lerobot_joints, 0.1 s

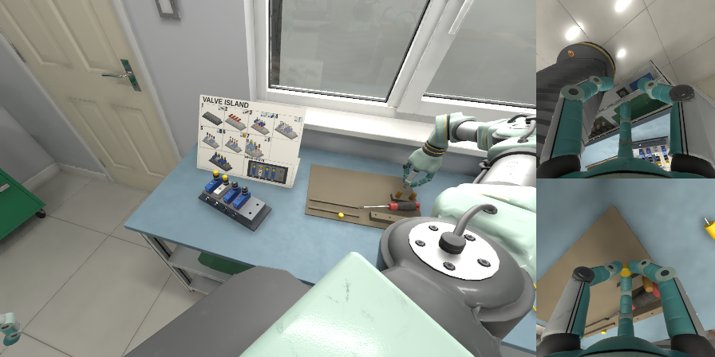R joints 73 95 -109 53 -86 74 -41, 186 -792 823, 1 0 -100, -88 48 -1, 12, tips 0 -14 147, 12 6 146, -13 8 147. L joints 87 62 -83 125 -128 117 55, 391 289 960, 0 1 -100, 86 51 0, 41, tips 0 28 146, 25 -14 147, -25 -15 147. Torso joints 358. Base. Head -38 46. Camera 87 -52 1394, 55 -43 -72, -61 -79 0
{"right_j1.pos": 73.2, "right_j2.pos": 95.3, "right_j3.pos": -108.6, "right_j4.pos": 53.0, "right_j5.pos": -85.9, "right_j6.pos": 74.4, "right_j7.pos": -40.5, "right_grip.pos": 9, "right_thumb_x.pos": 0.0, "right_thumb_y.pos": -13.6, "right_thumb_z.pos": 146.5, "right_index_x.pos": 12.1, "right_index_y.pos": 6.4, "right_index_z.pos": 146.3, "right_middle_x.pos": -12.5, "right_middle_y.pos": 8.3, "right_middle_z.pos": 146.8, "left_j1.pos": 86.8, "left_j2.pos": 61.7, "left_j3.pos": -82.7, "left_j4.pos": 125.4, "left_j5.pos": -127.6, "left_j6.pos": 116.6, "left_j7.pos": 55.4, "left_grip.pos": 29, "left_thumb_x.pos": 0.0, "left_thumb_y.pos": 28.2, "left_thumb_z.pos": 146.3, "left_index_x.pos": 25.1, "left_index_y.pos": -14.0, "left_index_z.pos": 146.8, "left_middle_x.pos": -25.2, "left_middle_y.pos": -14.8, "left_middle_z.pos": 147.0, "t1.pos": 357.6, "forward.pos": 0.0, "left.pos": 0.0, "turn_left.pos": 0.0, "pan.pos": -37.7, "tilt.pos": 45.7}

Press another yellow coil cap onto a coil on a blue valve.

{"right_j1.pos": 75.1, "right_j2.pos": 99.0, "right_j3.pos": -101.1, "right_j4.pos": 70.8, "right_j5.pos": -100.3, "right_j6.pos": 78.0, "right_j7.pos": -24.2, "right_grip.pos": 0, "right_thumb_x.pos": 0.0, "right_thumb_y.pos": -6.7, "right_thumb_z.pos": 143.5, "right_index_x.pos": 5.0, "right_index_y.pos": 2.9, "right_index_z.pos": 142.9, "right_middle_x.pos": -4.1, "right_middle_y.pos": 2.5, "right_middle_z.pos": 142.5, "left_j1.pos": 87.0, "left_j2.pos": 61.6, "left_j3.pos": -82.6, "left_j4.pos": 125.3, "left_j5.pos": -127.5, "left_j6.pos": 116.8, "left_j7.pos": 55.2, "left_grip.pos": 29, "left_thumb_x.pos": 0.0, "left_thumb_y.pos": 28.1, "left_thumb_z.pos": 146.3, "left_index_x.pos": 25.0, "left_index_y.pos": -13.9, "left_index_z.pos": 146.9, "left_middle_x.pos": -25.7, "left_middle_y.pos": -14.6, "left_middle_z.pos": 146.8, "t1.pos": 355.8, "forward.pos": 0.0, "left.pos": 0.0, "turn_left.pos": 0.0, "pan.pos": -37.7, "tilt.pos": 45.7}
